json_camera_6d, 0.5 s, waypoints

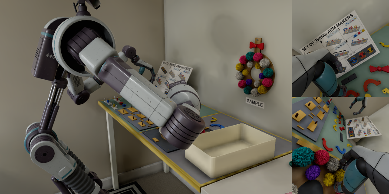R 224 129 1516, 41 86 30, -8 -29 95, 43, tips 21 24 153, 34 87 154, 8 88 155. L 8 -114 1977, 4 95 29, -89 17 -42, 49, tips 21 -23 153, 33 -93 155, 9 -93 154. Base. Camera 620, -5 -96 -29
{"right": {"position": [0.224, 0.129, 1.516], "rotation": [-0.908, 0.416, 0.048, -0.082, -0.289, 0.954], "gripper": 0.043, "thumb": [0.021, 0.024, 0.153], "index": [0.034, 0.087, 0.154], "middle": [0.008, 0.088, 0.155]}, "left": {"position": [0.008, -0.114, 1.977], "rotation": [0.453, 0.244, -0.858, -0.891, 0.171, -0.422], "gripper": 0.049, "thumb": [0.021, -0.023, 0.153], "index": [0.033, -0.093, 0.155], "middle": [0.009, -0.093, 0.154]}, "base": [0.000, 0.000, 0.000]}

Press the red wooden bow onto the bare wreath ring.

{"right": {"position": [0.223, 0.106, 1.511], "rotation": [-0.910, 0.412, 0.052, -0.073, -0.282, 0.957], "gripper": 0.043, "thumb": [0.021, 0.026, 0.153], "index": [0.034, 0.089, 0.154], "middle": [0.009, 0.091, 0.155]}, "left": {"position": [0.008, -0.114, 1.977], "rotation": [0.453, 0.244, -0.858, -0.891, 0.171, -0.422], "gripper": 0.050, "thumb": [0.021, -0.023, 0.153], "index": [0.033, -0.092, 0.155], "middle": [0.009, -0.092, 0.154]}, "base": [0.000, 0.000, 0.000]}
